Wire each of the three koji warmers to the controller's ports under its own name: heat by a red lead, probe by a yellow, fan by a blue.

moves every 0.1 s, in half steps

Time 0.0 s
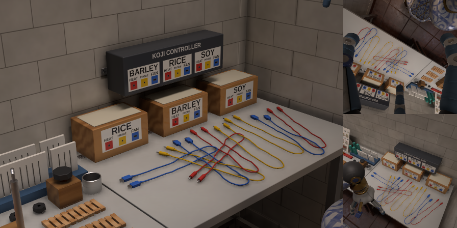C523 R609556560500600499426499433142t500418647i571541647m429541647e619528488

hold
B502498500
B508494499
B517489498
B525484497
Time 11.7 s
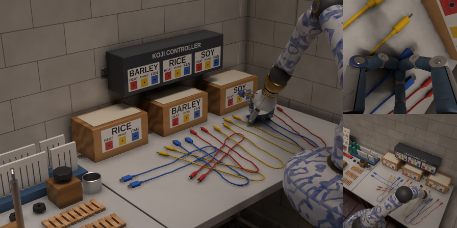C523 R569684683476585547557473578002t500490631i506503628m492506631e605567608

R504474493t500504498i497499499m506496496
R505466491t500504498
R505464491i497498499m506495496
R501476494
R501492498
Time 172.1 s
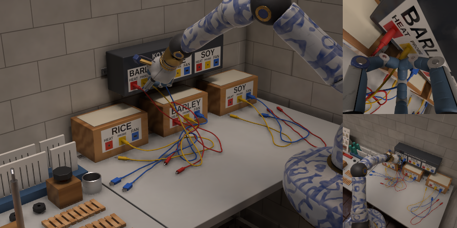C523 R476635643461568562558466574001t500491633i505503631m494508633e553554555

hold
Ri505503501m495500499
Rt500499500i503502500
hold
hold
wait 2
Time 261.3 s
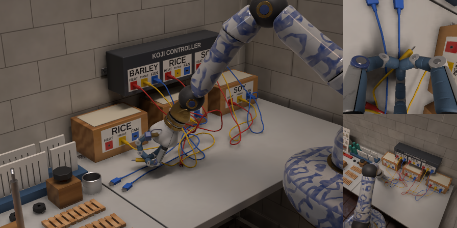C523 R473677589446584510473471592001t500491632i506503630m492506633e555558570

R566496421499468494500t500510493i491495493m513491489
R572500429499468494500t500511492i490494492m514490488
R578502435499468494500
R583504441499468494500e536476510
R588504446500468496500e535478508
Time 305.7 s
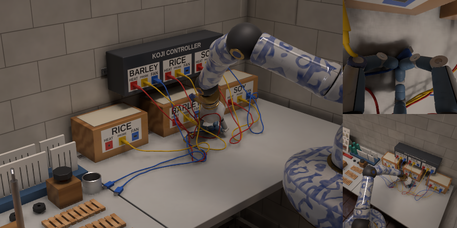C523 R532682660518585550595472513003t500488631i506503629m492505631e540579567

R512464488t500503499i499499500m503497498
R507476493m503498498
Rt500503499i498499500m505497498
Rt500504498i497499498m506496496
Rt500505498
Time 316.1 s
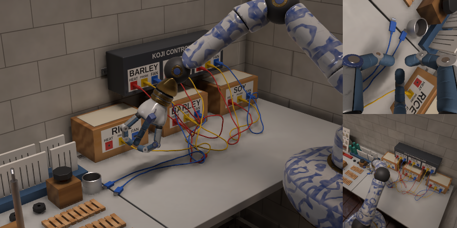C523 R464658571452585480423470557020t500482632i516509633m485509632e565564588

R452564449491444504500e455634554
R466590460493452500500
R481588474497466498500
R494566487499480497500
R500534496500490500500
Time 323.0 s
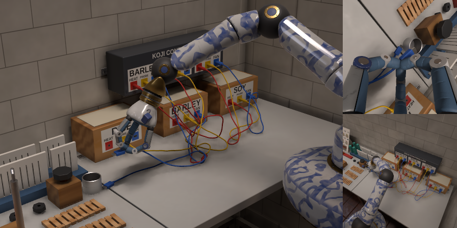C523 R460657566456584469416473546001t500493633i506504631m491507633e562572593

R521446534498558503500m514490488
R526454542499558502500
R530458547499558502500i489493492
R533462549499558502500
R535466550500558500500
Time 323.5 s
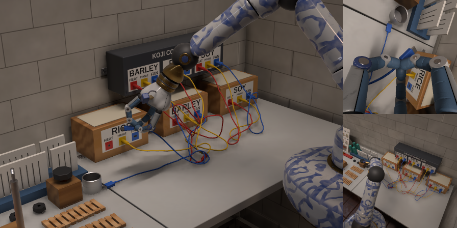C523 R468645580444583499457472586001t500493633i506504631m492507634e571550578

R535466550502558501500
R534464552502560501500
R534464552502560501500
R536466553503558499500
R540464557503558499500
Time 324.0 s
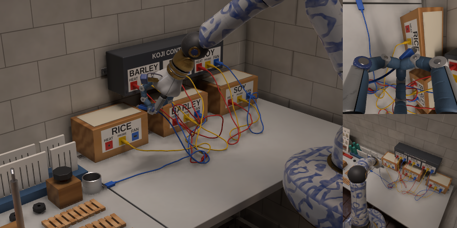C523 R477635595450582528507471596001t500493633i506504631m492507634e572539556

R544466565503558499500
R550472571503550499500
R554478576503540499500
R561484580503528499500t500510493i491494493m512491490e515494509
R561488580503518499500t500509494i492495495m510491491e520494522
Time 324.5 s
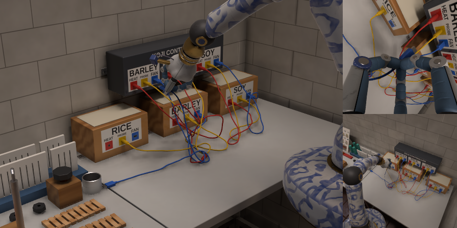C523 R492629615463581546542470586001t500493633i506504631m492507634e574537550

R563490581501516498500i493495495m510492491e520494524
R563492581501516498500
R563492581501514498500
R561492580501512498500
R560494582501512498500
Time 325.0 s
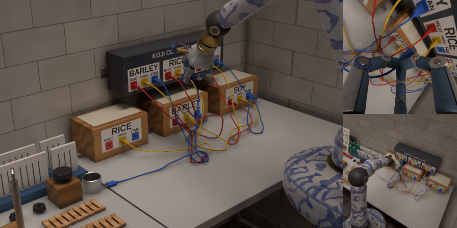C523 R507627634469581550551470581001t500493634i506504631m492507634e579536557

R555498586502510501500
R539508590502500501500
R524518595500490500500
R510530598500482500500t500509493i492495494m511491490
R497536592500476500500t500510492i491494492m512490489
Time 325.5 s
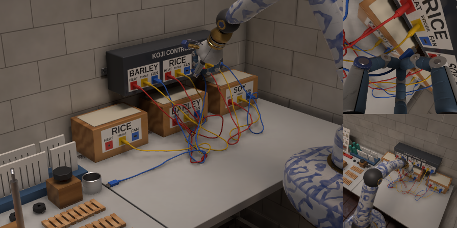C523 R515631661467581548547470583001t500493634i506504631m492507634e582541573

R494530571500478500500t500511492i489493492m513490488
R495522551500484500500t500512491i489493491m514489487
R497510524
Rt500510492i491494493m512490489
R498498499t500509494i493495495m510492491
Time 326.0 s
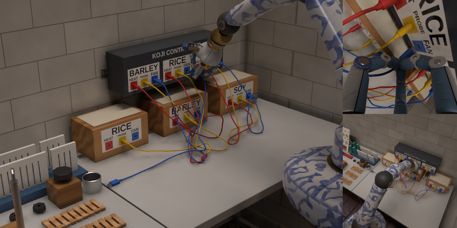C523 R514635669462581545538470587001t500493634i506504631m492507634e585548586

hold
hold
R496500502502506497500i492495494
R494500506504510493500
R490500508504508493500t500509493i492494494m511491490
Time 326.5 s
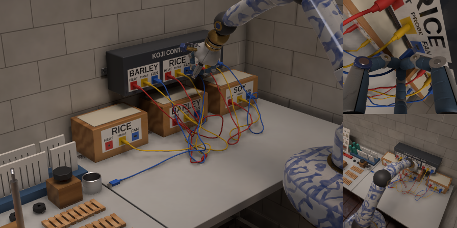C523 R513636670467581548541467585001t500493634i506504631m492507634e581548585

R492500509i492495494m510491491
R494498510
R494500510
Ri492494494m511491490
Rt500511492i491494493m512490489
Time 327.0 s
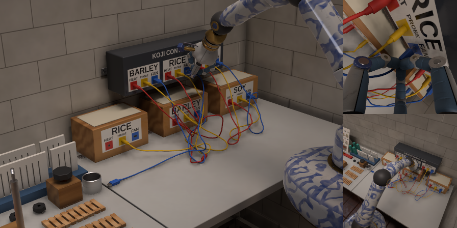C523 R513636672468582548542467584001t500493634i506504631m492507634e579550585

Rt500512491i490493491m514490487
Ri489493491
hold
hold
hold
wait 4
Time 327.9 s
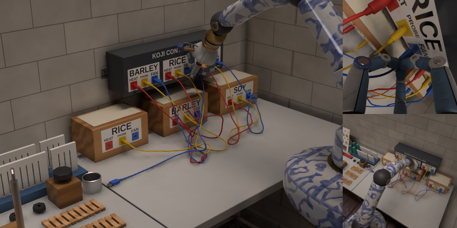C523 R513635672468582548542466584001t500493634i506504631m492507634e579550585

hold
hold
hold
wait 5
R494500506505500503500
R493500507514500511500
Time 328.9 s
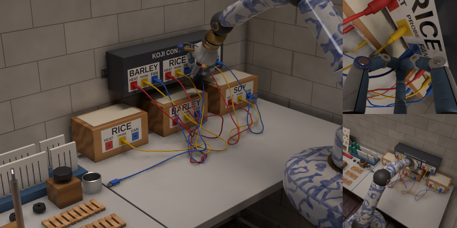C523 R513635672468581548542466584001t500493634i506504631m492507634e579550584

R490500508522500518500
R488500509522500521500
R485498512518500516500
R483500516
R481500519
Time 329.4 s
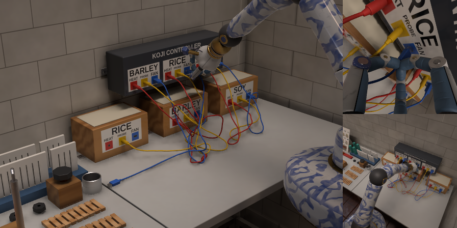C523 R513635672458568560547459578001t500493633i505504630m492507633e578548581

R479500522
R476500523
R494502501
hold
hold
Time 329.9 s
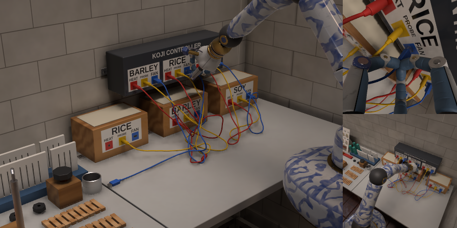C523 R513636672458568560547459578001t500493633i505504630m492507633e578547580

R494498506500500500500
hold
hold
R494498501502500501500
R499498497
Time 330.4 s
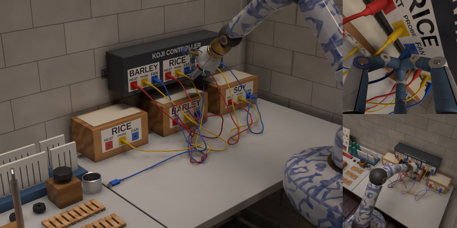C523 R513635672458568561547459578001t500493633i505504631m492507634e578547580

R501500494
R504500493
Rt500509494i493494495m510491491
hold
hold
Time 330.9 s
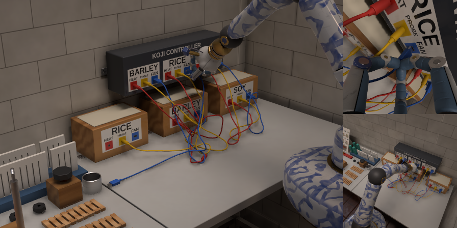C523 R513635671458567561547459578001t500493634i505505631m492507634e578546579

hold
hold
R503500499
hold
hold
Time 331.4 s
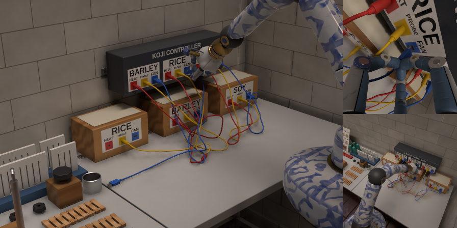C523 R513635671458567561547459578001t500493634i505504631m492507634e578546579

hold
hold
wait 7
R500500500503498495500
R500500500507498488500
R499500497508498484500
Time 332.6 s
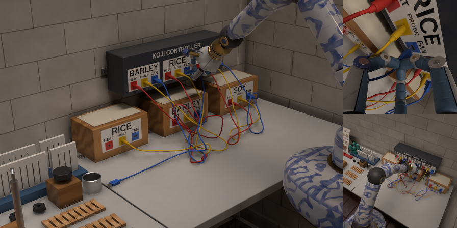C523 R514635671460567562545455577001t500493634i505504631m492507634e576546577

R498498499507498485500
R498498503505500491500
R496498507
R493498507
R495500509
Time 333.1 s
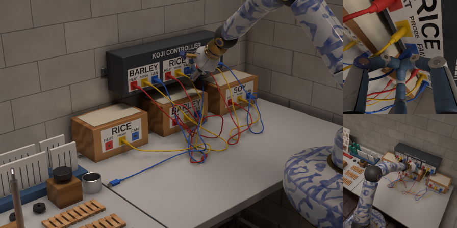C523 R513635672464568564541449576001t500493634i505504631m492507634e571548575

Rt500510493i493494494m511491491
R495500504t500511492i492494492m513491489
Rt500512491i490493491m514490488
hold
Rm514490487
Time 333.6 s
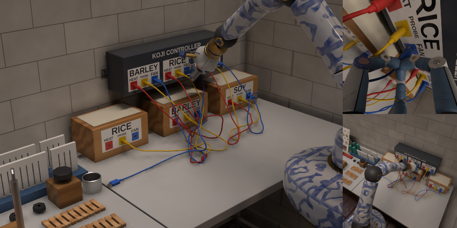C523 R513635672465568564541449576001t500493634i505505631m492507634e571548575

hold
hold
R493502507502500501500
R491504511503498502500
R487502513
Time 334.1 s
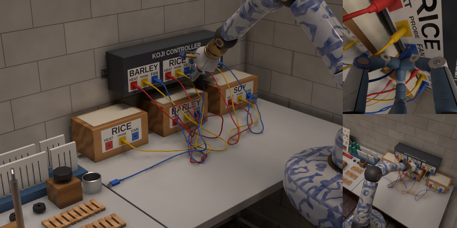C523 R513635672464567565541449576001t500493634i505505631m492507634e571548575

R485502517503500502500
R481500519
R479500522
R497504505500500500500
R494504501
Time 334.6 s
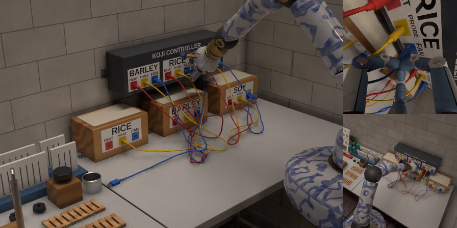C523 R513635673464566566541448575001t500492633i505504630m492507633e570548575

hold
hold
hold
R494498506
hold
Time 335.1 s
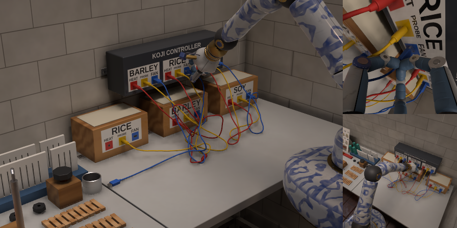C523 R513636672464567565541448575001t500492633i505504630m492507633e570548574

R496496502501500503500
R498498499
R500500496t500513491
R504500493
R506500494t500511492i492494493m512491490
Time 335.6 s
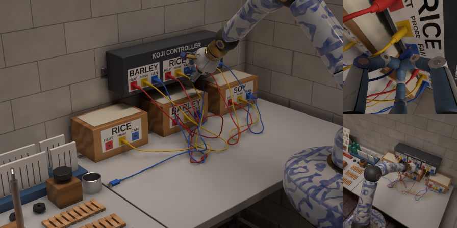C523 R513636672463566566541448575000t500493634i505505631m492507633e570548574

Rt500510494i494495495m510492492
hold
R500498500
Rt500509493
Ri493494494m511491491
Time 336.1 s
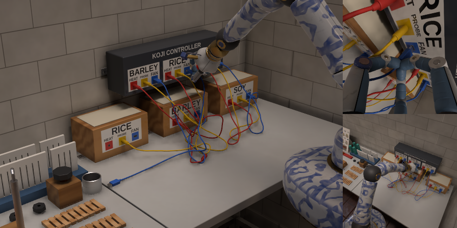C523 R513635671463566566541448575000t500493634i505505631m492508634e570547573

R500500500498500499500
R501500498496502495500
R503498499494504491500
R499498502495502492500
R496498507
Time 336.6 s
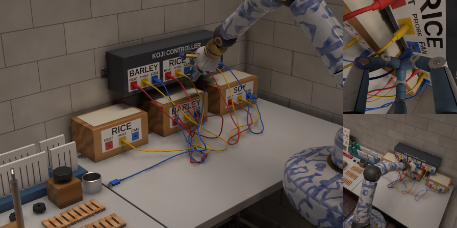C523 R514635671467570564540449576000t500493634i505505631m492507634e570548573

R495500509
R493500507
hold
R496498502t500510492m511491490
Rt500511492i491493493m513490489
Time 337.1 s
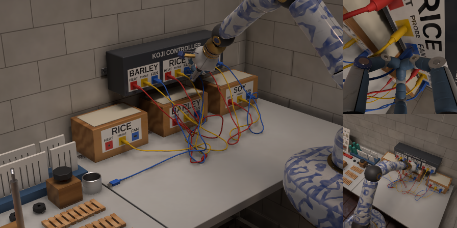C523 R513636672468570564540449576000t500493634i505505631m492507634e570548575

Rt500512491i490492491m514489488
R498500503m514489487
R494500506504500505500
R492500509509502508500
R489500510507500507500
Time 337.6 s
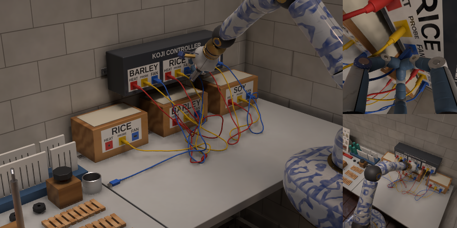C523 R513636673466567566542448575000t500493634i505505631m492507634e568549574

R488500512
R489500514
R489500514502500501500
R489498514
R485500517
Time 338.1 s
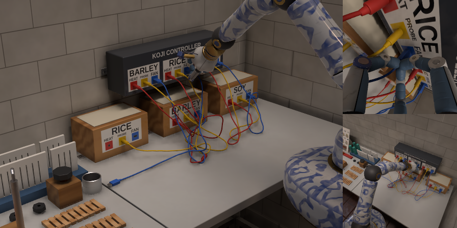C523 R512635674465566566542448574000t500492634i505504631m492506634e568550575

R483500520
R480502521
R498504503500500500500
R496502502
hold
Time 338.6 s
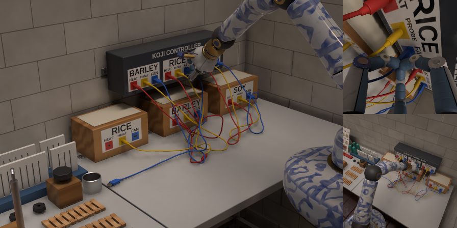C523 R512635674466567566542448574000t500492634i505504631m492506634e568549574

hold
hold
hold
R497500501502500501500
R501500498
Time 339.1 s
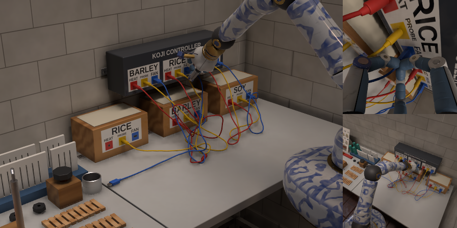C523 R512635674465566567542447574000t500493634i505504631m492507634e568549574

R503500495
R507500493t500512492i492494493m513491489
Rt500510492m511491490
Rt500511492i491493492m513490489
R502500497t500512491i490492491m514490488
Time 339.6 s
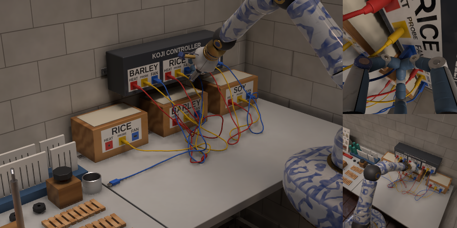C523 R512635673465566567542447574000t500493634i505505632m492507634e568549573

Ri489492490m514489487
hold
Rt500512490
Rt500508493i493494493m511492490
R504500498t500500496i500498498m503496495
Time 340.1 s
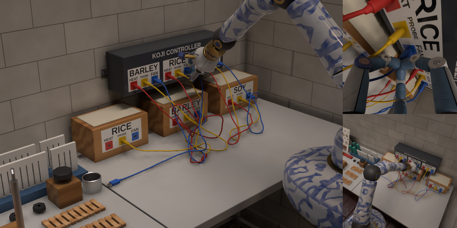C523 R512635673465566567542447574000t500494634i505505632m492507634e568549573

Rt500493498i506502500m496500498
Rt500492499i507503501m495501499
Rt500492500m494502500
Rt500494501m497501501
Rt500496500
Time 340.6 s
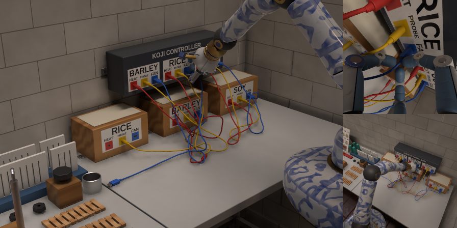C523 R513636673465566567542447574013t500485632i512507632m487507632e568549573

hold
Rt500499500
R501500498
Rt500501501
hold
Rt500502500
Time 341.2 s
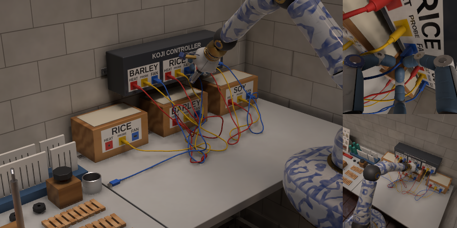C523 R513636673465566567542447574014t500483633i512508632m487507633e568549573

hold
R501498498t500499500i503501500m498502500
R509490485494502501500t500497500m497502500
R523482467487506502500t500496500i503501500
R542472444479508503500
R551466426472512506500t500499500
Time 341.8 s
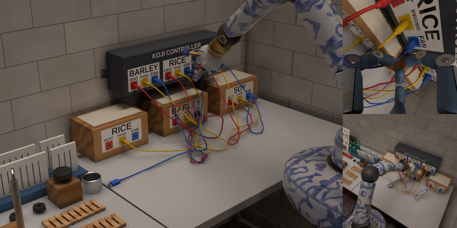C523 R517632666466571562546454576020t500481633i515509632m485509633e575543570

R547472409472522506500t500501500
R533490398475532506500
R511510394482542503500e478484414
R497526399488548500500e451502411
R486534402494552499500e429520402
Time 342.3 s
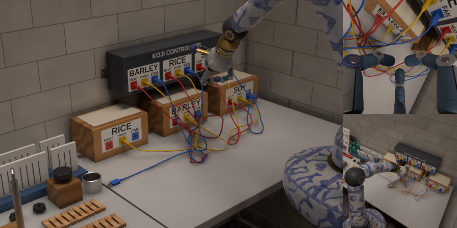C523 R525632640480580557569471566020t500482633i515509632m484509633e576536550

R480536399494556499500e426532400
R481536394496558500500e431538403
R483538395496556500500
R483544395496556500500
R481548401496556500500
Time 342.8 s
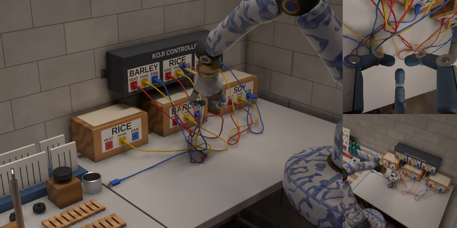C523 R521642613509583556593473525020t500482633i515509632m484509633e560545528

R481566420496556500500
R480588445496552500500
R480604476496544500500
R480608497497536501500e426600506
R487592506499526502500e440592505
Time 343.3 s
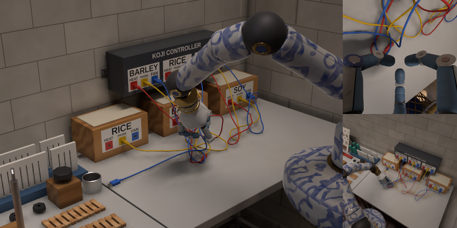C523 R517665601531584545595473484020t500482633i515509632m484509633e541567523

R491568506499518502500e462568505
R495538504499510502500e481538505
Re492516502
hold
hold
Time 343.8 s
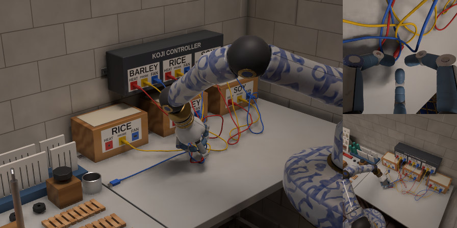C523 R515674602535584542593473475020t500482633i515509632m484509633e536577523

R500502500496494502500t500501500i499500500m501499500
R497506501494488506500t500502499i497499498m503498498
R496508500490480508500t500509495i489494492m512493492
R496512500488476509500t500501499i498499499m502499499
R494514501485474509500t500507496i491495494m509495494
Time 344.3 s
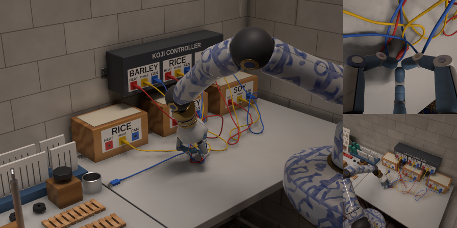C523 R514677602526588540597477490006t500488630i509505628m491505628e538572526

R495514504483474508500t500498503i504502505m496502504
R499516506480478509500t500503499i497498499m504498499
R500516507478480510500t500497503i505503504m495503504
R502514508480486509500
R502510508486492508500t500497502i504502503
